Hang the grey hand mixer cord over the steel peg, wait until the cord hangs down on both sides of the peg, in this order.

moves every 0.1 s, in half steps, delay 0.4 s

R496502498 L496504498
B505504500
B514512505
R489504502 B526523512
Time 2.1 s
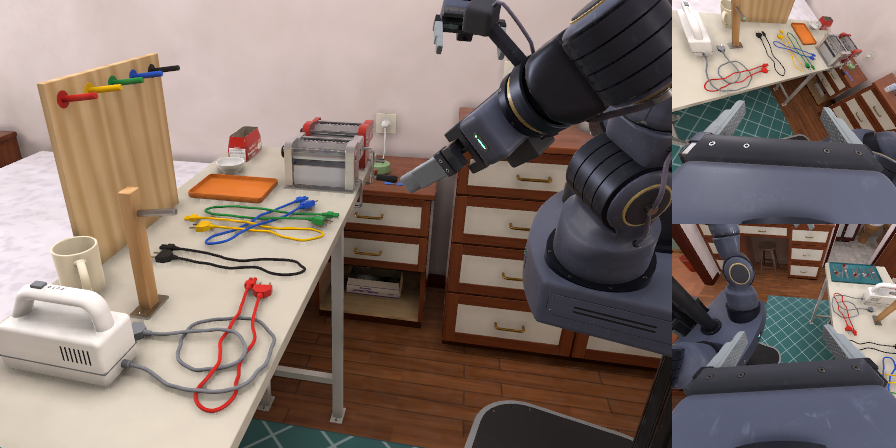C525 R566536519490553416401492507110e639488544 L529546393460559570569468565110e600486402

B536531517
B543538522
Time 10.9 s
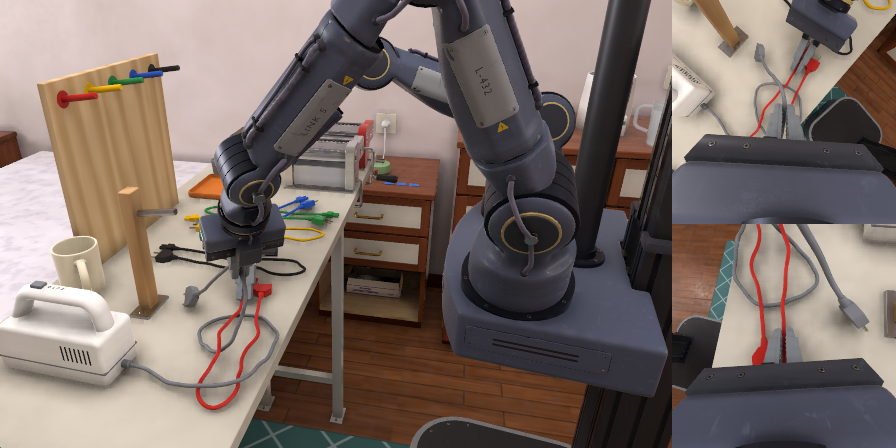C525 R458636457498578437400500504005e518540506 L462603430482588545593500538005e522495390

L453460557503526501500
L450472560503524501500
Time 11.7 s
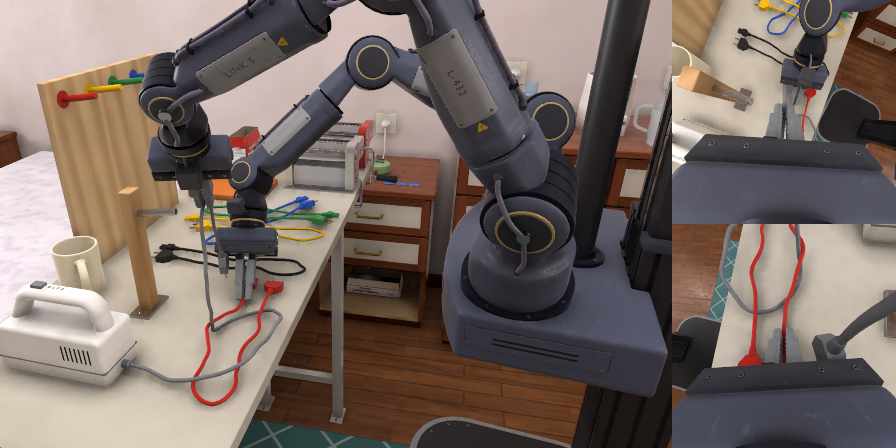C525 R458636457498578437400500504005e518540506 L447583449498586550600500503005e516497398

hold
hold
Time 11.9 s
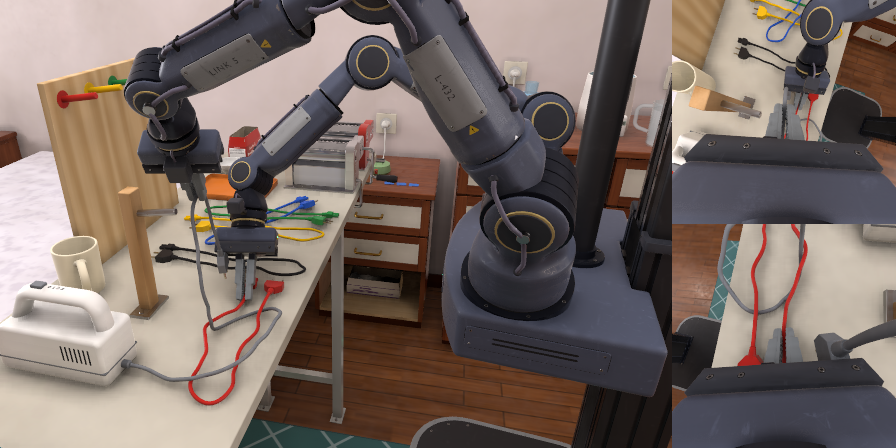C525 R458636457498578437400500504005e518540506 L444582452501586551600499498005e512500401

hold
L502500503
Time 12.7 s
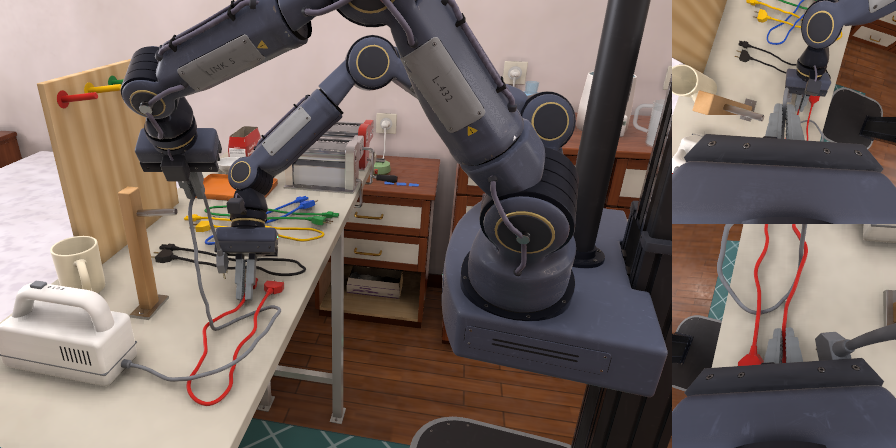C525 R458636457498578437400500504005e518540506 L443581453501586551600500498005e511500401

L478474507
L464456511
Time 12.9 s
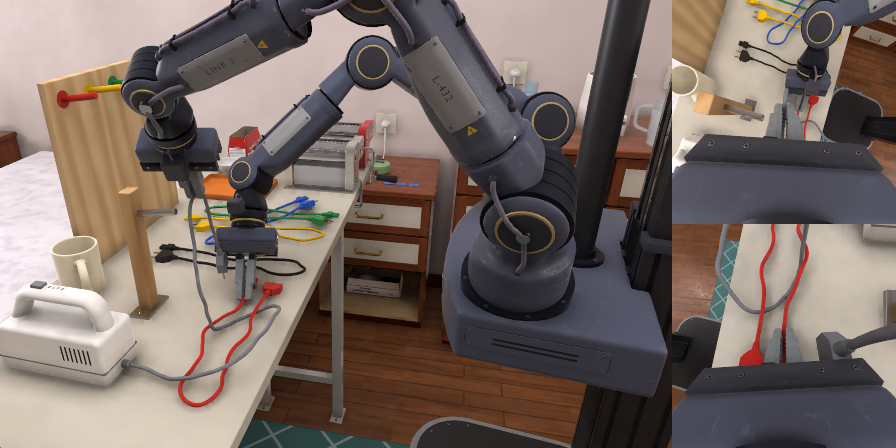C525 R458636457498578437400500504005e518540506 L443581453501586551600500498005e511500401

L456446513
L450440515
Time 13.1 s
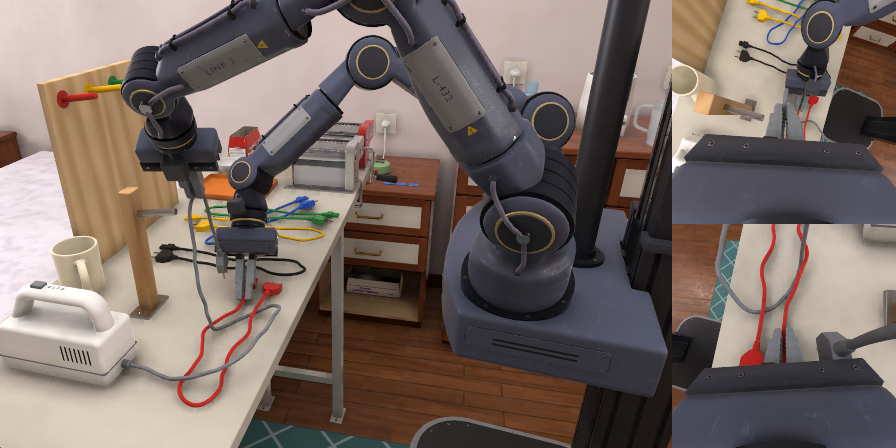C525 R458636457498578437400500504005e518540506 L443581453501586551600500498005e512500401

L449442513
L447444514
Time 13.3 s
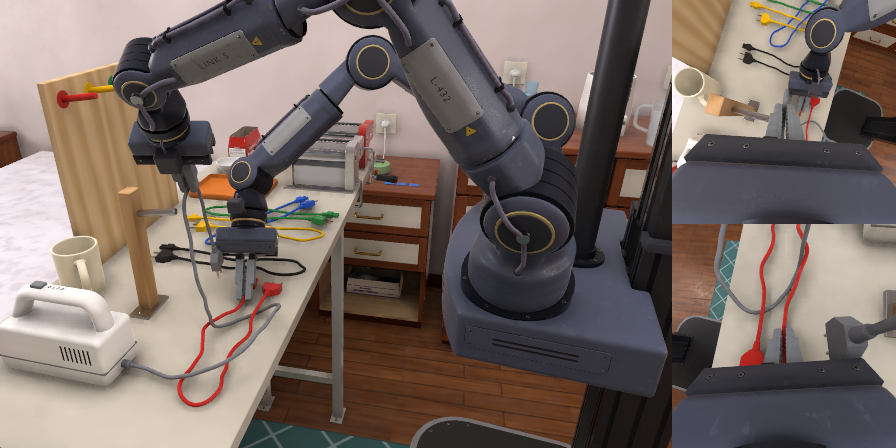C525 R458636457498578437400500504005e518540506 L440578454501586551600500498005e511501402

L452456514
L467490516
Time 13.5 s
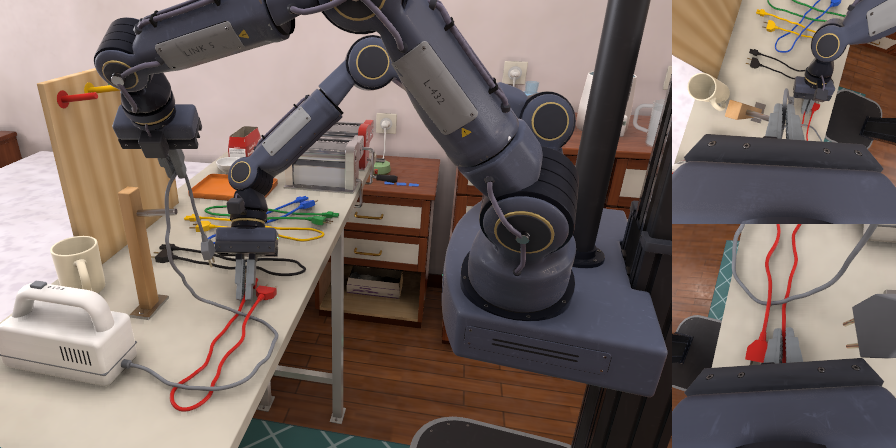C525 R458636457498578437400500504005e518540506 L435572455501586551600500498005e509502404

L488530515
L503554512
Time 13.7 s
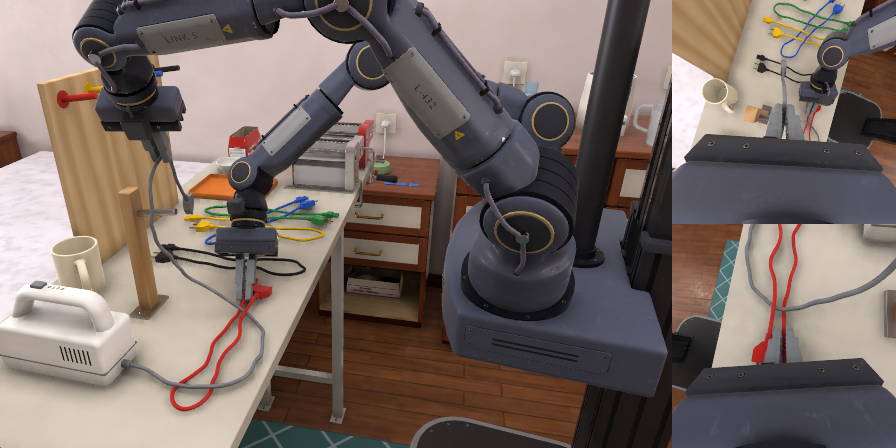C525 R458636457498578437400500504005e518540506 L430566456501586551600500498005e505505406

L510558508
L511558507
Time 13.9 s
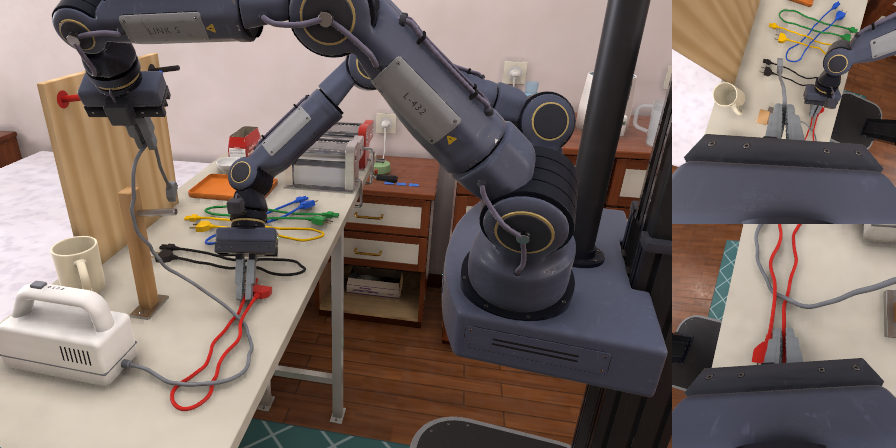C525 R458636457498578437400500504005e518540506 L424562458501586551600500498005e501509409

L513560509
L513558509
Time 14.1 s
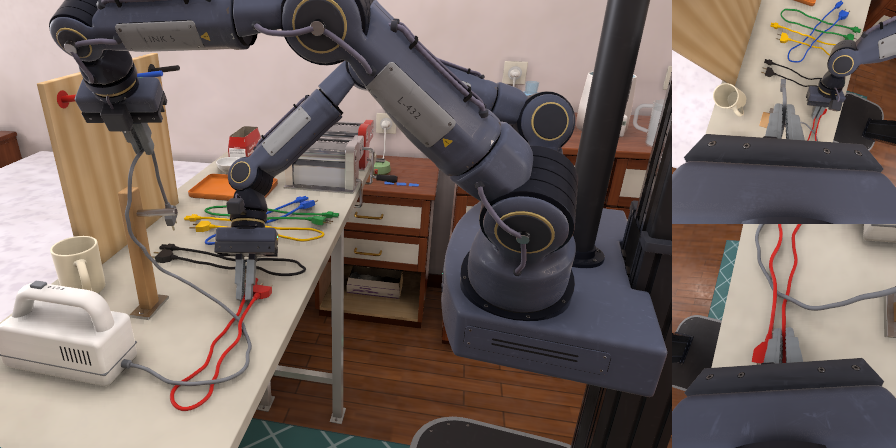C525 R458636457498578437400500504005e518540506 L423566459501586551600500498005e499511410

L511558507
L510550505
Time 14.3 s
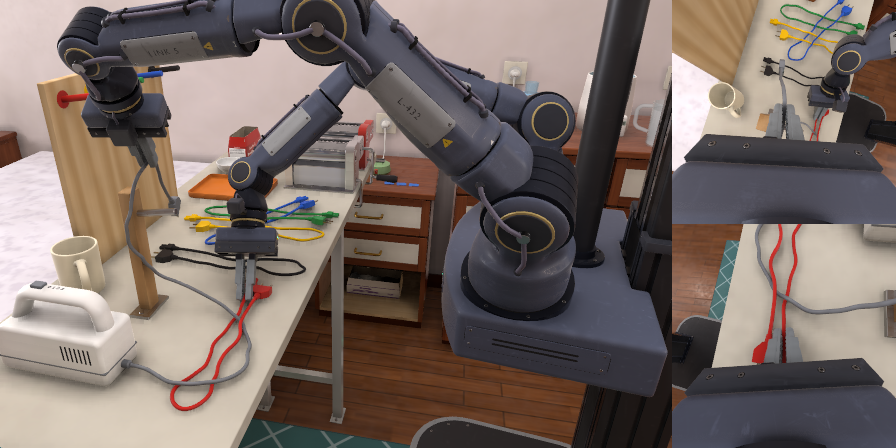C525 R458636457498578437400500504005e518540506 L424572460501586551600500498005e499512410

L510542505
L508524505
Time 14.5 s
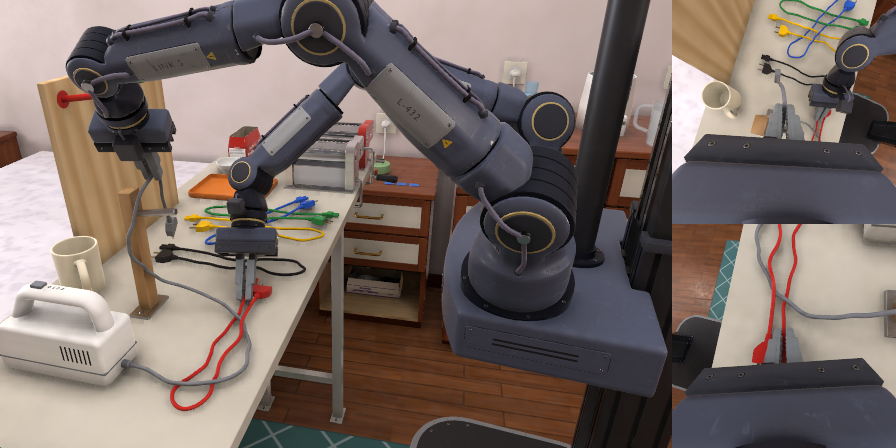C525 R458636457498578437400500504005e518540506 L425578461501586551600500498005e499512410

hold
L503502501
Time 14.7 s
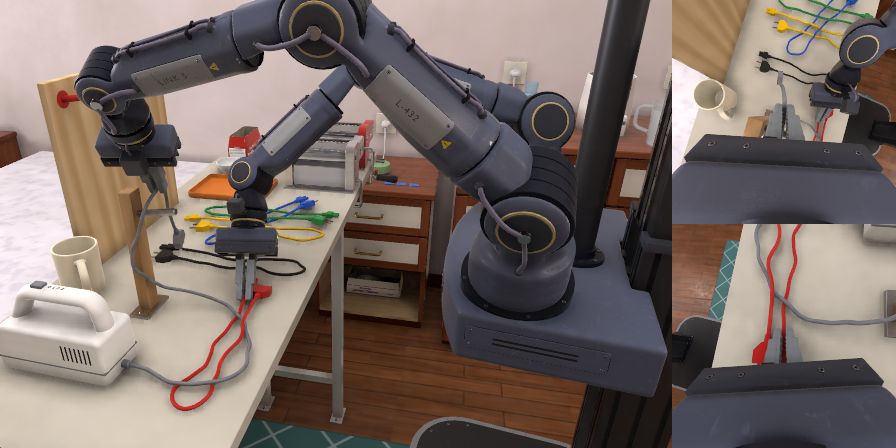C525 R458636457498578437400500504005e518540506 L426584461501586551600500498005e498512410

hold
hold
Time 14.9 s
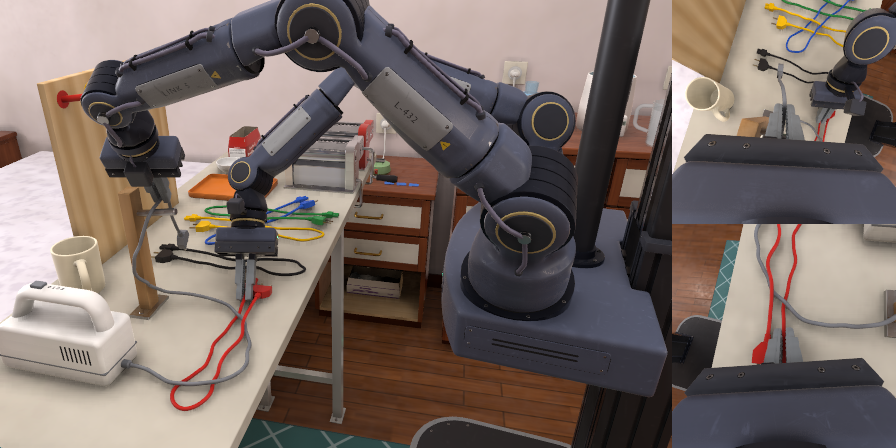C525 R458636457498578437400500504005e518540506 L427587461501586551600500498005e498513410

hold
hold
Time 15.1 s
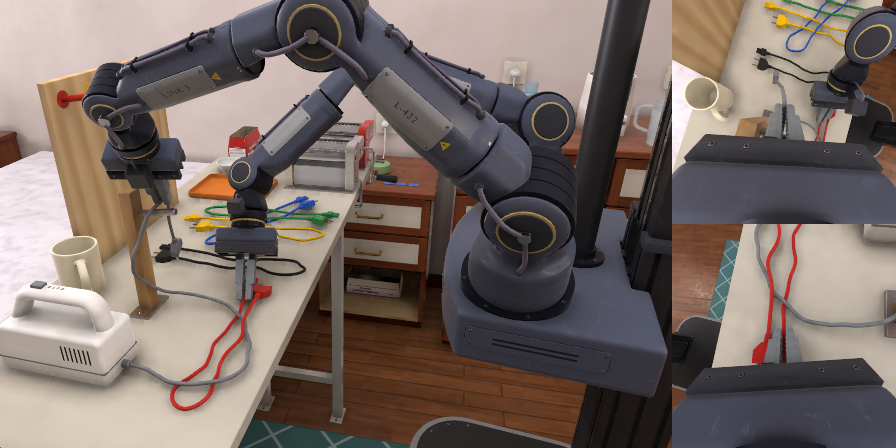C525 R458636457498578437400500504005e518540506 L427588461501586551600500498005e498513410

hold
hold
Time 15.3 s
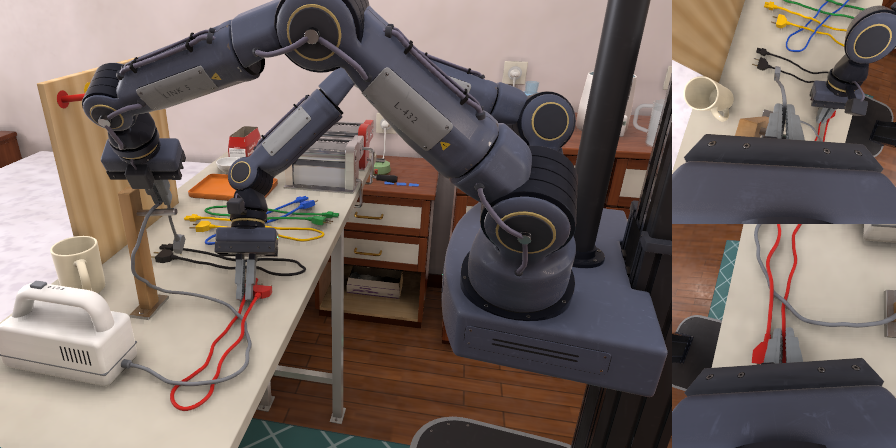C525 R458636457498578437400500504005e518540506 L427588461501586551600500498005e498513410

hold
hold
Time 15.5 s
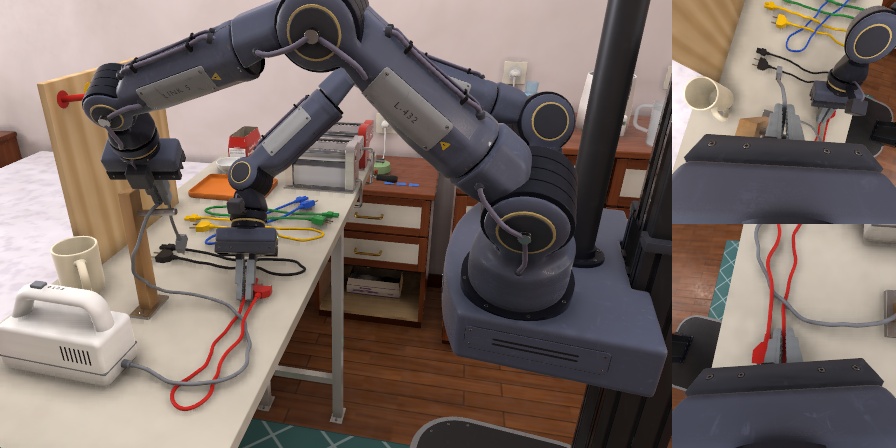C525 R458636457498578437400500504005e518540506 L427588461501586551600500498005e498513410

hold
hold
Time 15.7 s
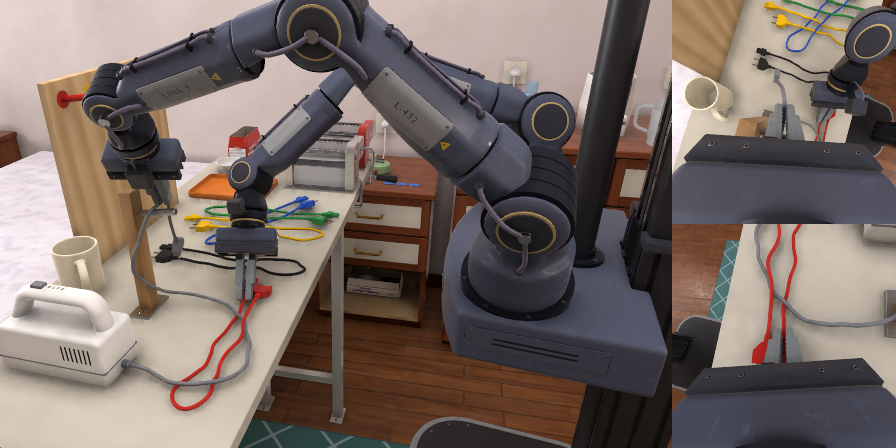C525 R458636457498578437400500504005e518540506 L427588461501586551600500498005e498513410

hold
hold
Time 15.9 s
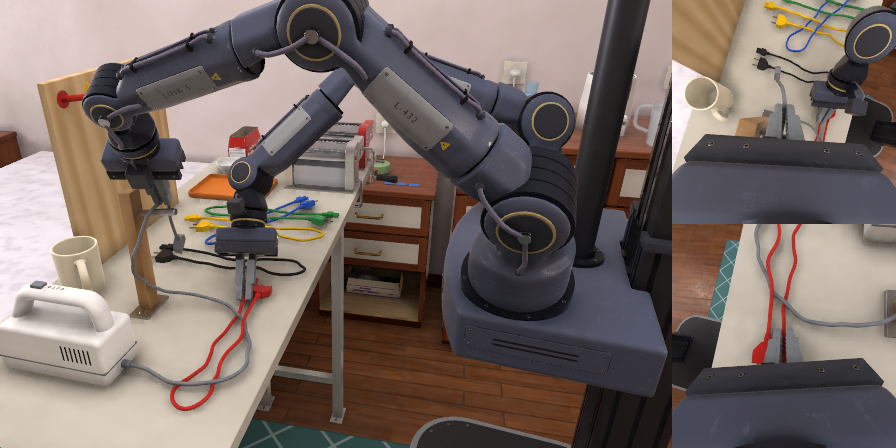C525 R458636457498578437400500504005e518540506 L427588461501586551600500498005e498513410

hold
hold
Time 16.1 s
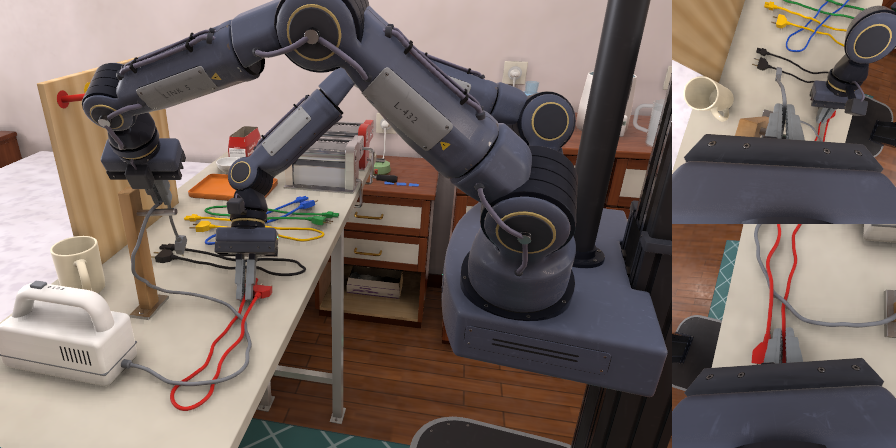C525 R458636457498578437400500504005e518540506 L427588461501586551600500498005e498513410

hold
hold
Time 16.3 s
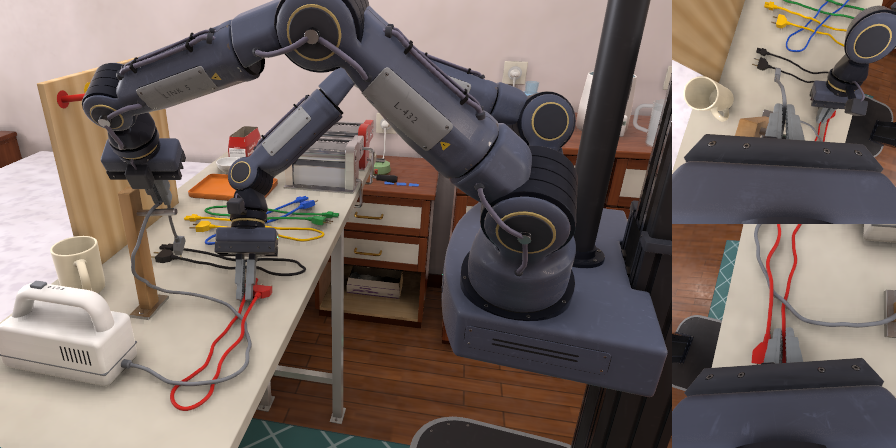C525 R458636457498578437400500504005e518540506 L427588461501586551600500498005e498513410

hold
hold
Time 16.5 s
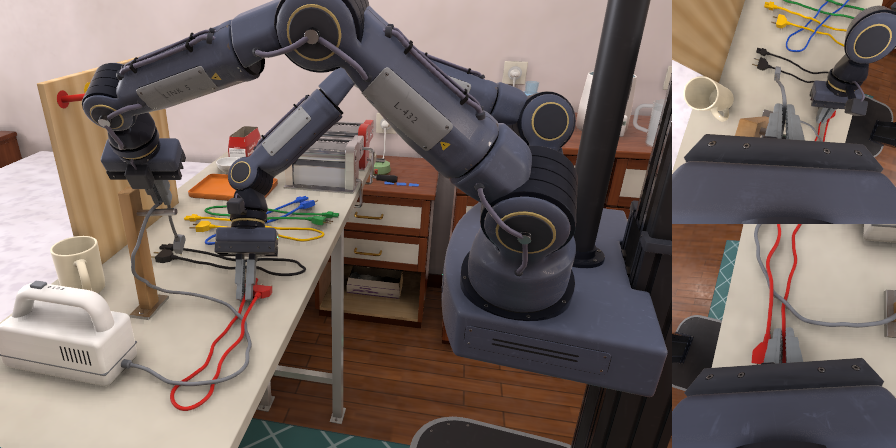C525 R458636457498578437400500504005e518540506 L427588461501586551600500498005e498513410

hold
hold
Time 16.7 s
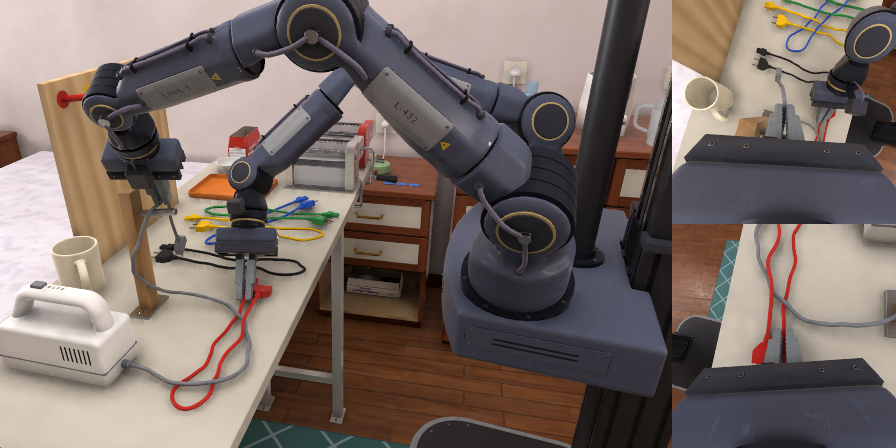C525 R458636457498578437400500504005e518540506 L427588461501586551600500498005e498513410

hold
hold
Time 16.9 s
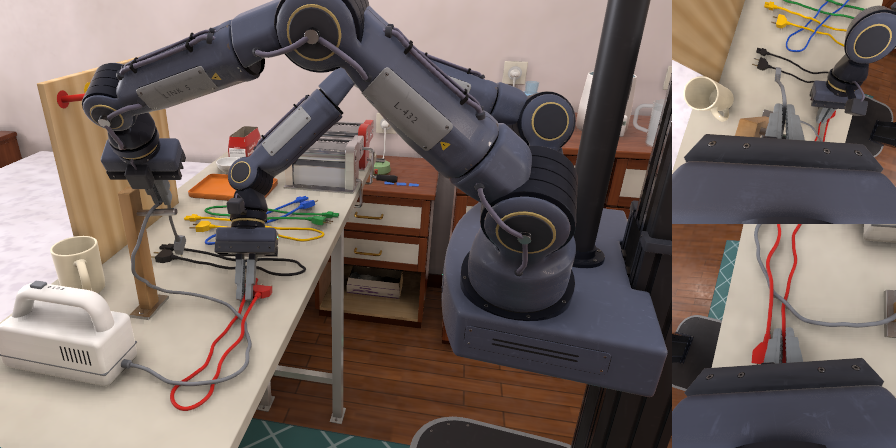C525 R458636457498578437400500504005e518540506 L427588461501586551600500498005e498513410

hold
hold
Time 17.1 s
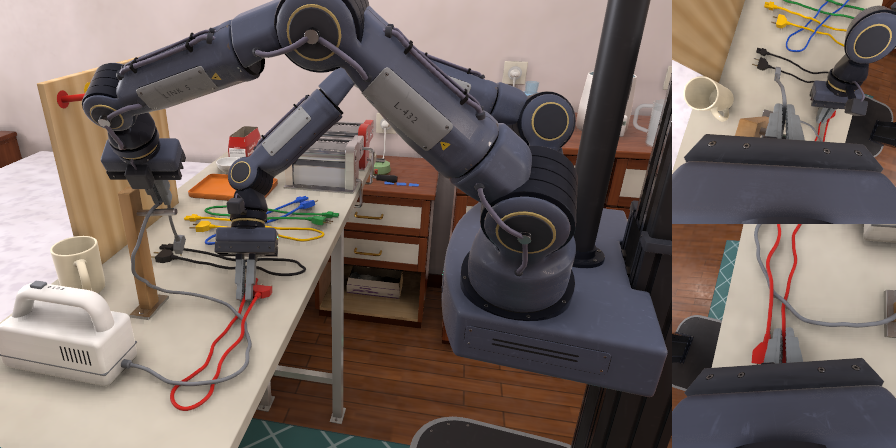C525 R458636457498578437400500504005e518540506 L427588461501586551600500498005e498513410

R503500501500500500514 L503500501500500500515
R502500499500500500509
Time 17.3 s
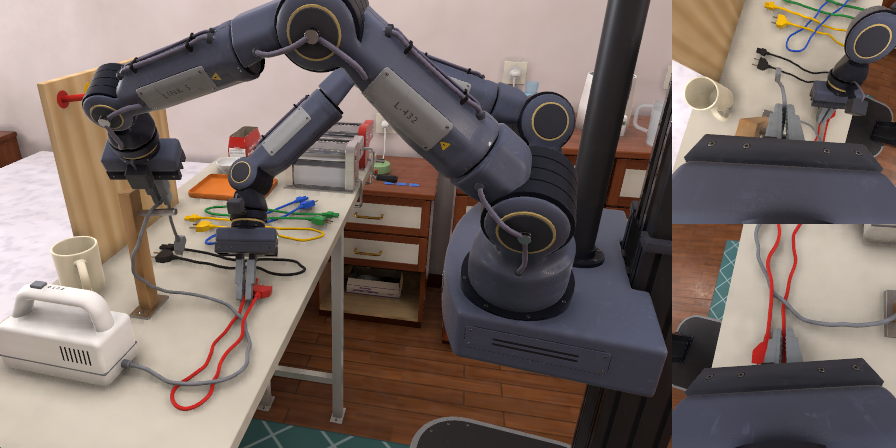C525 R458636457498578437400500504005e518540506 L427588461501586551600500498005e498513410

hold
hold
hold
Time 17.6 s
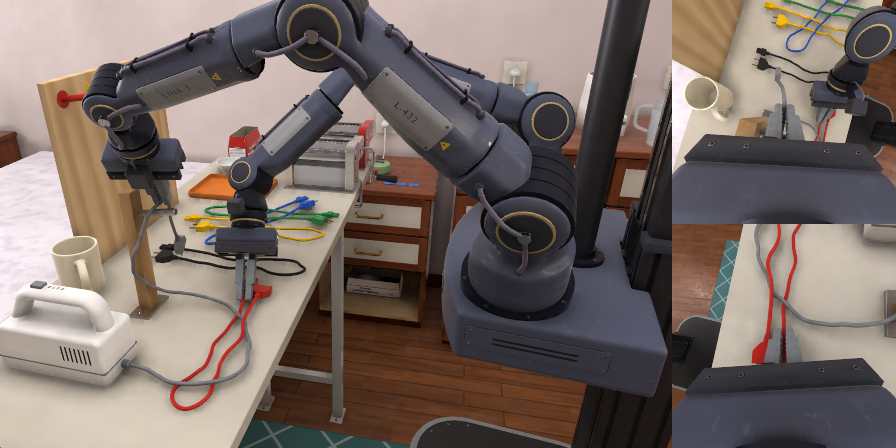C525 R458636457498578437400500504005e518540506 L427588461501586551600500498005e498513410

hold
R502496503 L503494501
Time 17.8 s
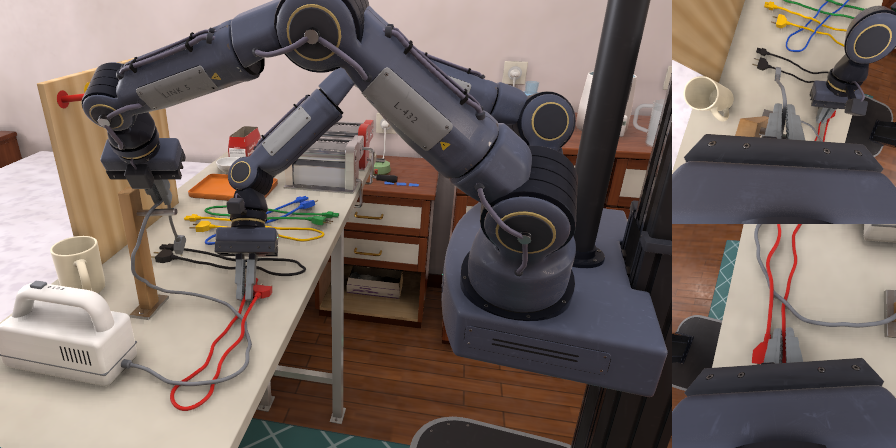C525 R458636457498578437400500504005e518540506 L427588461501586551600500498012e498513410

R502484503 L503482498
R503468508 L506464494
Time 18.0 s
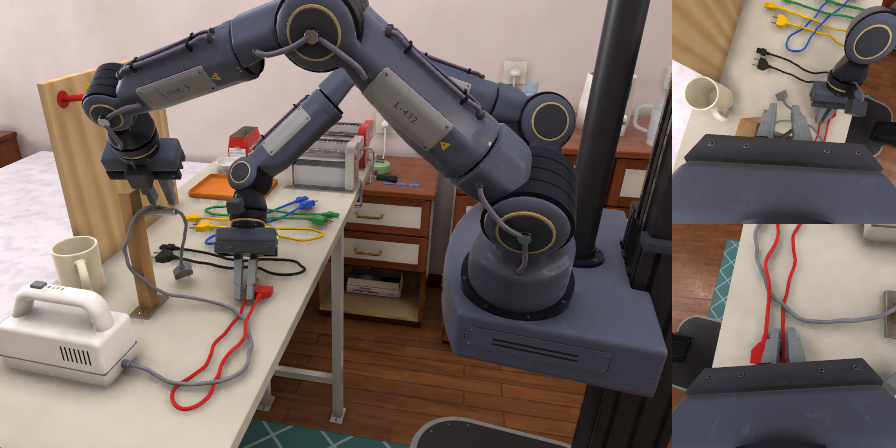C525 R458636457498578437400500504014e518540506 L427588461501586551600500498020e498513410

R504456510 L510448489
R504448514500500500540 L514438484498500501540
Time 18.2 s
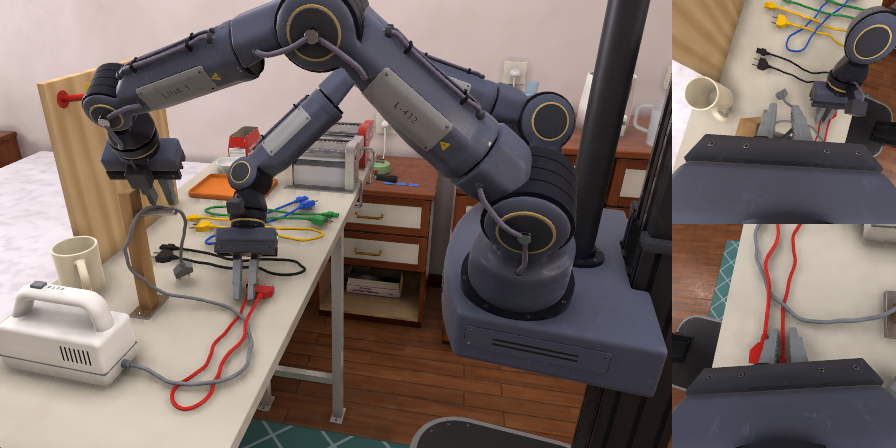C525 R458636457498578437400500504014e518540506 L427588461501586551600500498020e498513410

R504442521500500500540 L524438478500500500540
R502438529500500500540 L540442470500500500540
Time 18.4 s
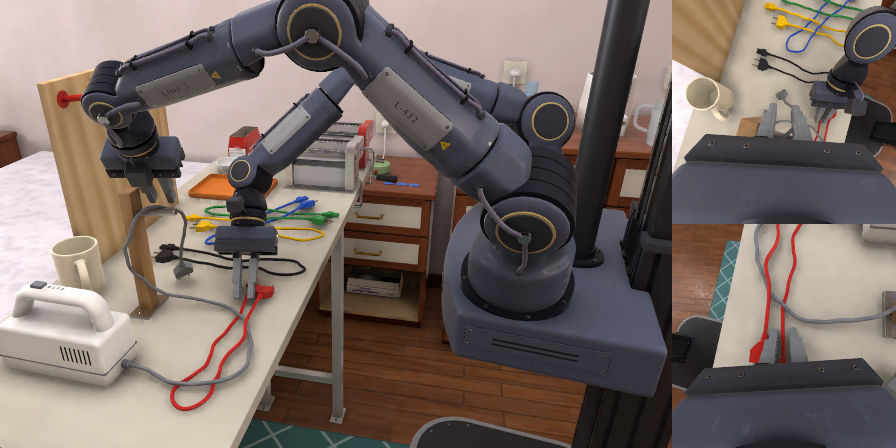C525 R458634457498578437400500504014e518539506 L427586461501586551600500498020e498513410

R503436538500500500540 L560448460500500500540
R504440540500500500540 L569454456
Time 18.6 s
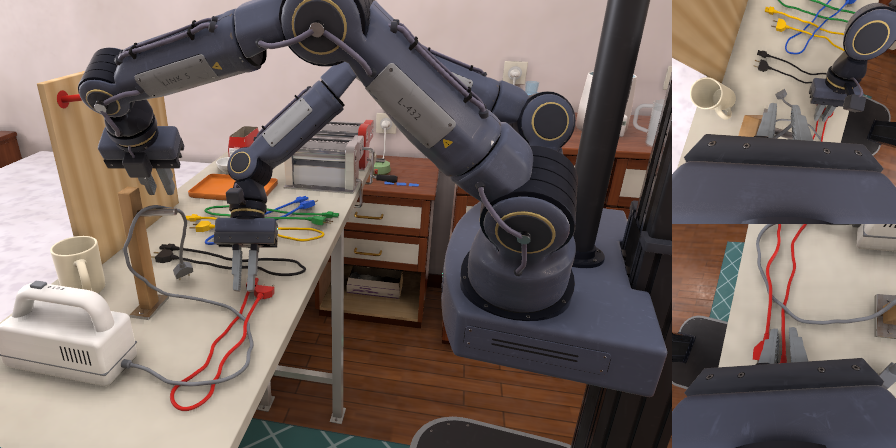C525 R458630458498578437400500504014e519536506 L427581460501586551600500498020e500511409

R503444543500500500540 L568460455
R503454536500500500528 L557468462
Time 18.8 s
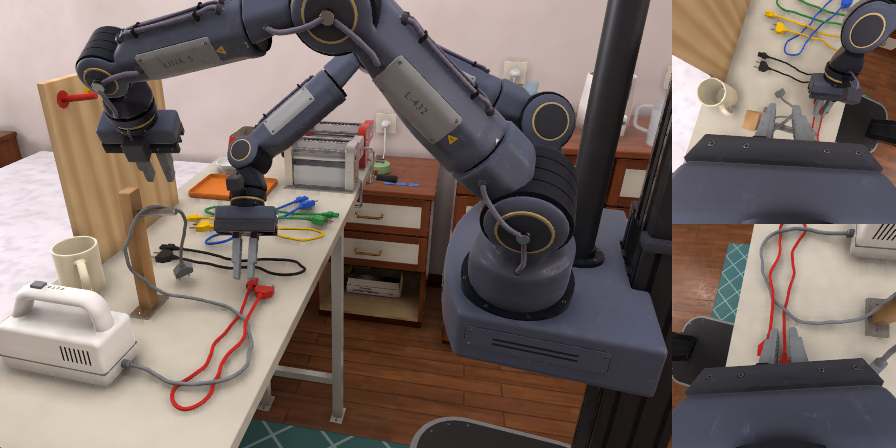C525 R458624460498578437400500504014e521532507 L429575458501586551600500498030e503508408

R502464529 L542476473
R503478520 L528486485
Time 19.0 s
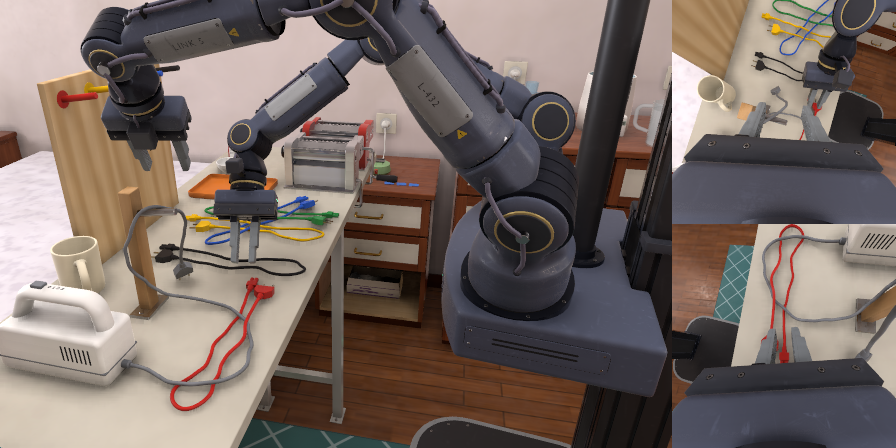C525 R458618463498578437400500504028e523528509 L434569454500586551600500498058e508503404

R501492509 L515494493
R502498503
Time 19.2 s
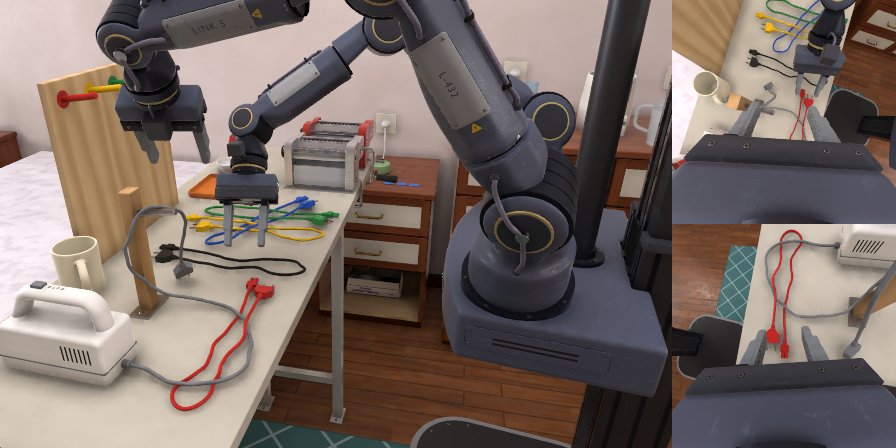C525 R459611467498578438400500504054e525524511 L441565449500586551600501499070e515498400

hold
hold
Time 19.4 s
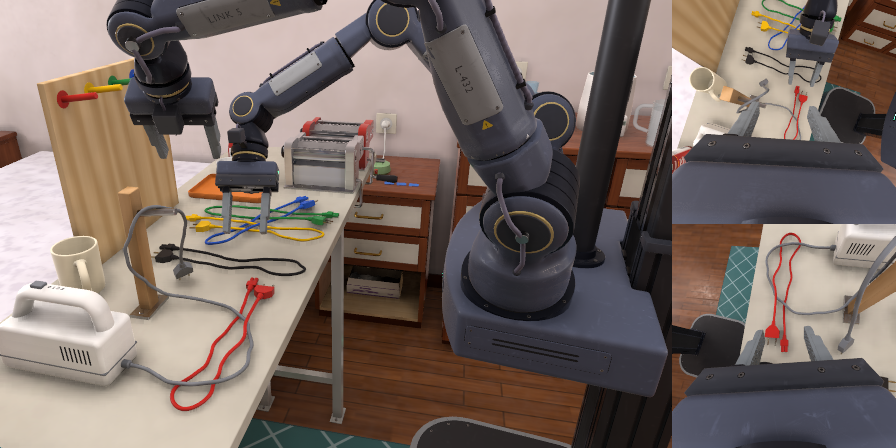C525 R459607471498578438400500504063e527522513 L446562446500586551600501499070e520495397

hold
hold
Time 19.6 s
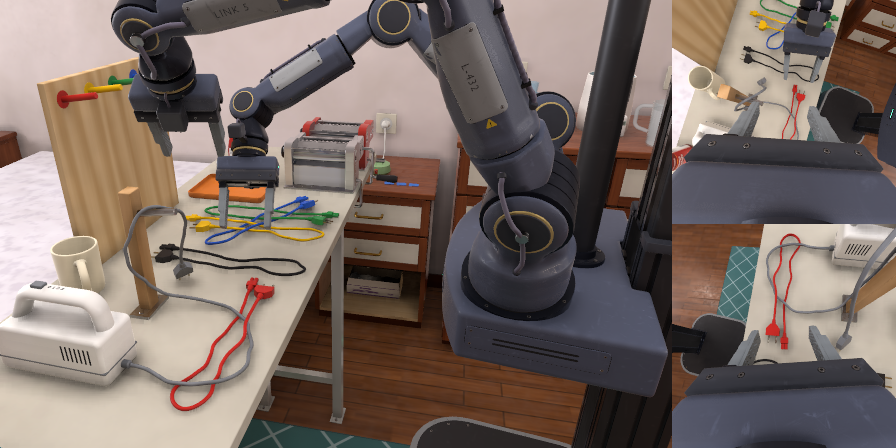C525 R458606472498578437400500504070e527522513 L447561445500586551600500499070e521495396

hold
hold
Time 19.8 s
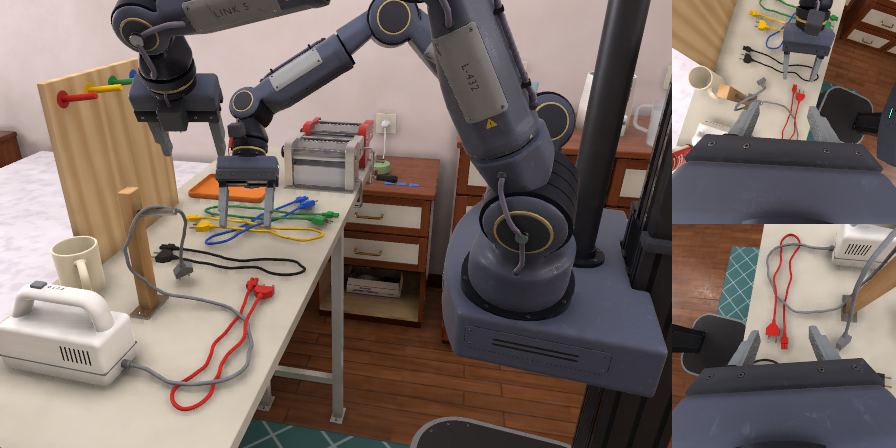C525 R459606472498578438400500504070e527521513 L447561445501586551600500498070e521495396

hold
hold
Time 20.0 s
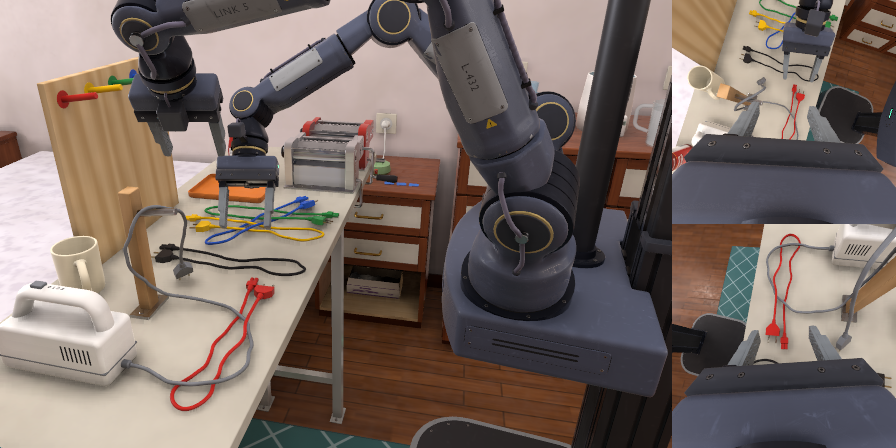C525 R459606472498578438400500504070e527521513 L447561445501586551600500498070e521495396

hold
hold
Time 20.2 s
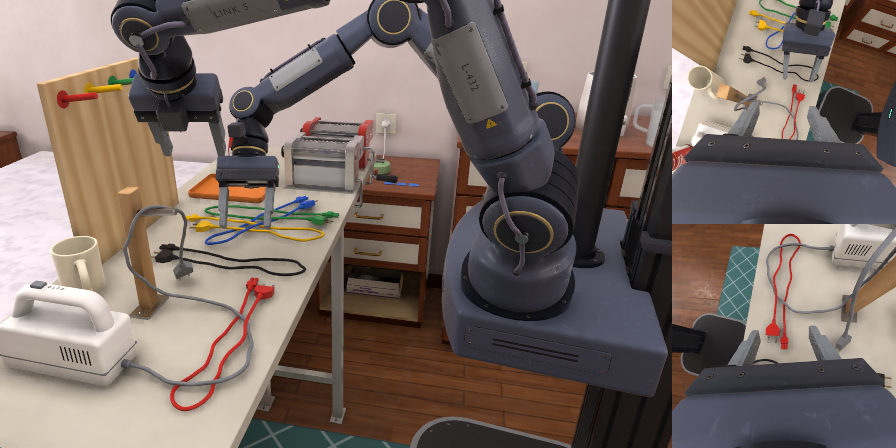C525 R459606472498578438400500504070e527521513 L447561445501586551600500498070e521495396

hold
hold
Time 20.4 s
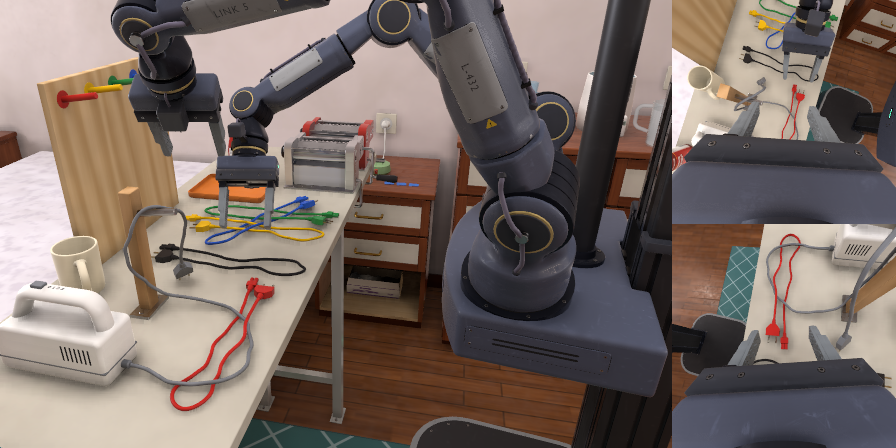C525 R459606472498578438400500504070e527521513 L447561445501586551600500498070e521495396

hold
hold
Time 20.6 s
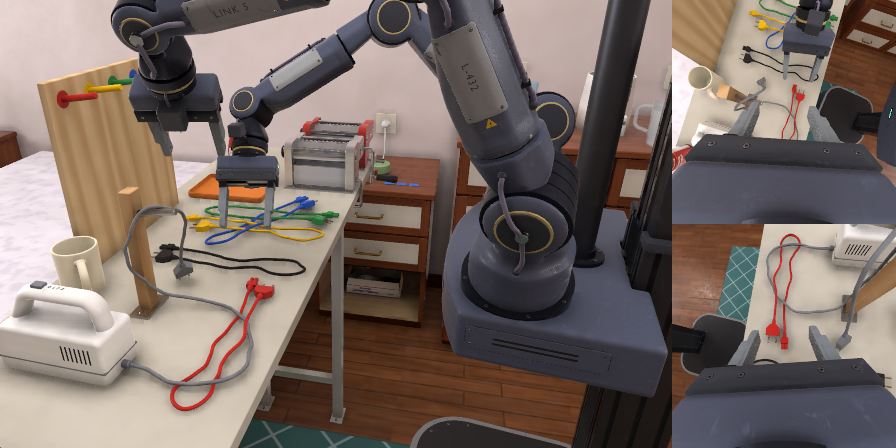C525 R459606472498578438400500504070e527521513 L447561445501586551600500498070e521495396

hold
hold
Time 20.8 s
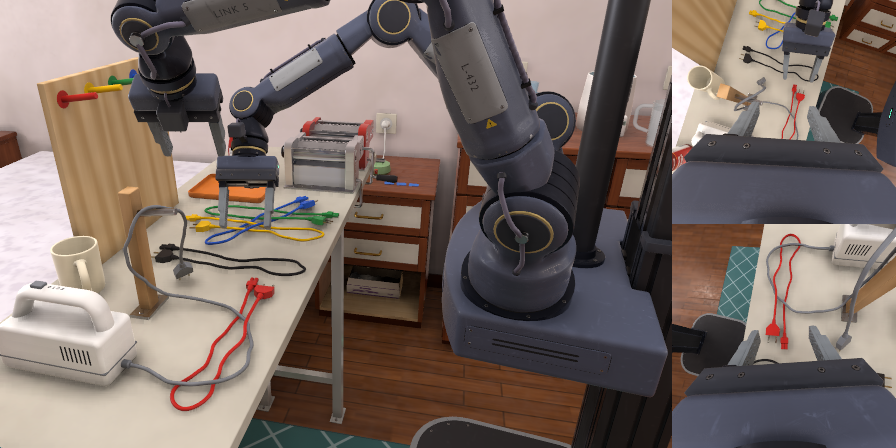C525 R459606472498578438400500504070e527521513 L447561445501586551600500498070e521495396

hold
hold
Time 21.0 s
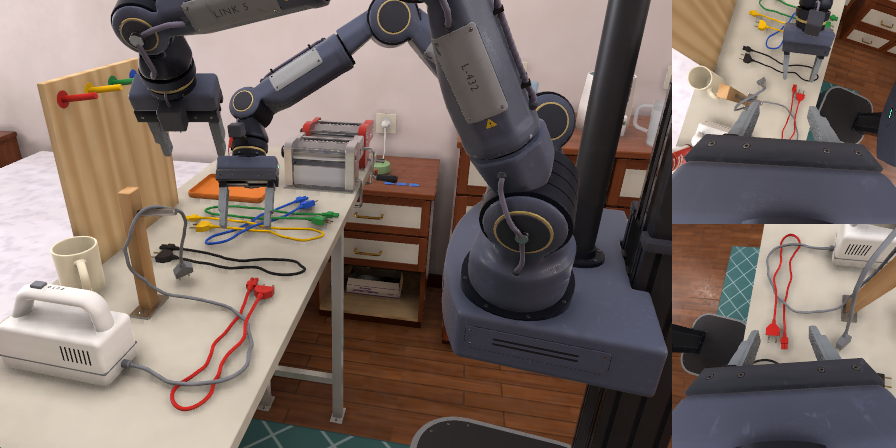C525 R459606472498578438400500504070e527521513 L447561445501586551600500498070e521495396

hold
hold
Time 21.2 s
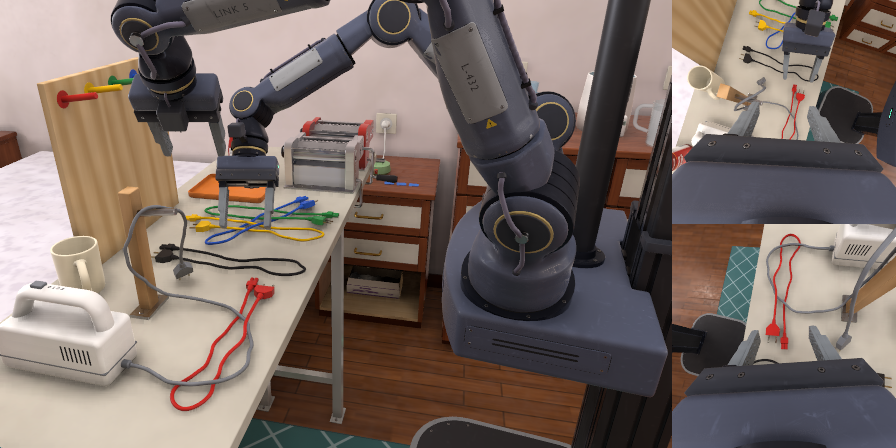C525 R459606472498578438400500504070e527521513 L447561445501586551600500498070e521495396

hold
hold
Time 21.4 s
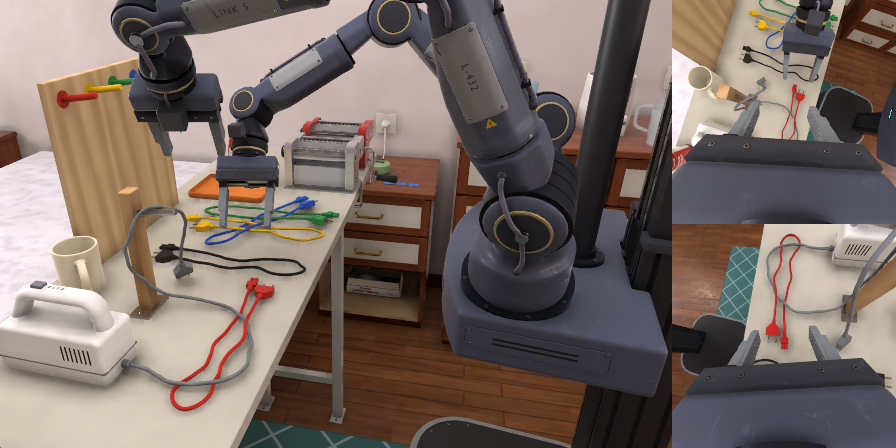C525 R459606472498578438400500504070e527521513 L447561445501586551600500498070e521495396

hold
hold
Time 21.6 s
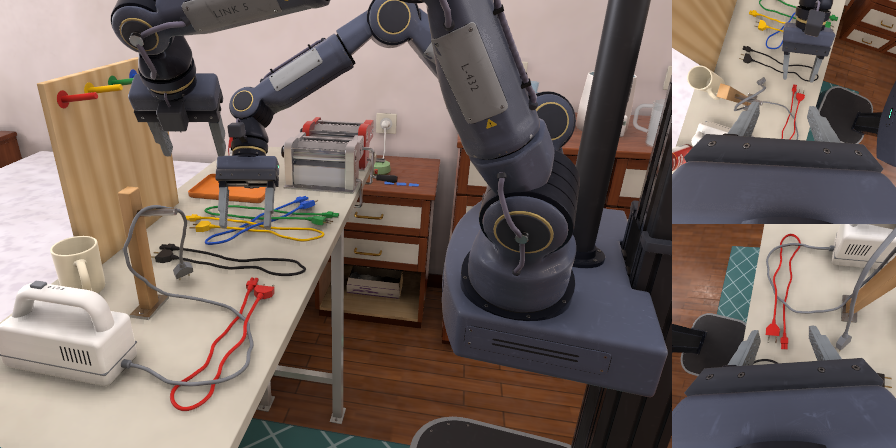C525 R459606472498578438400500504070e527521513 L447561445501586551600500498070e521495396

hold
hold
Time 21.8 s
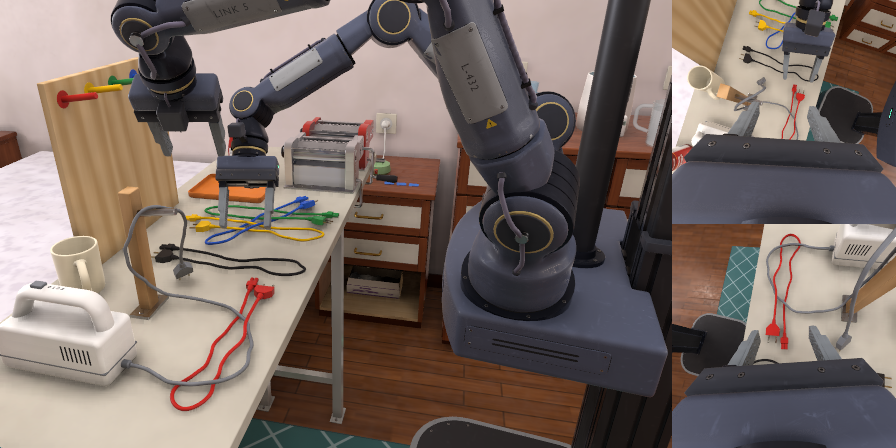C525 R459606472498578438400500504070e527521513 L447561445501586551600500498070e521495396

hold
hold
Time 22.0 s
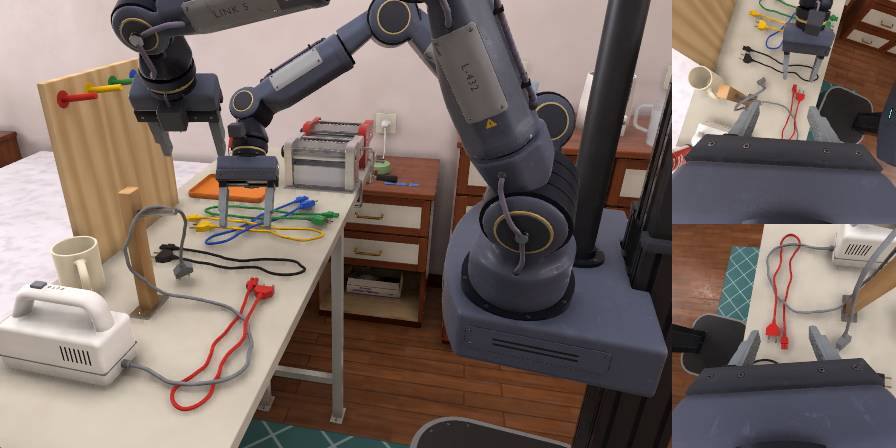C525 R459606472498578438400500504070e527521513 L447561445501586551600500498070e521495396

hold
hold
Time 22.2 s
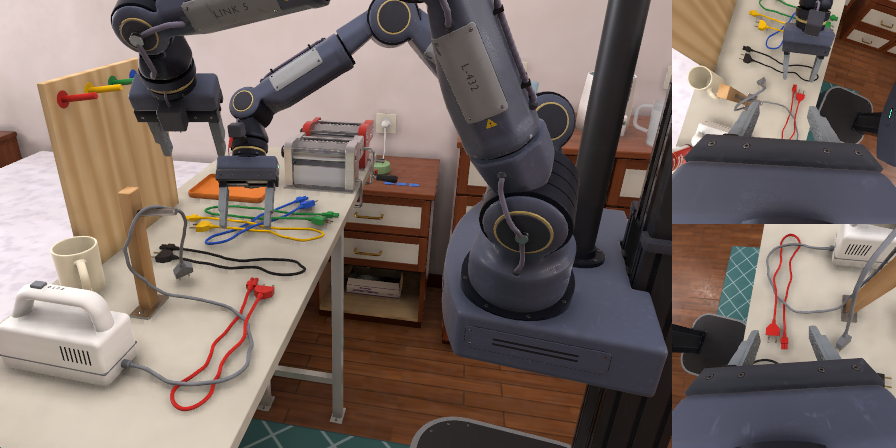C525 R459606472498578438400500504070e527521513 L447561445501586551600500498070e521495396

done
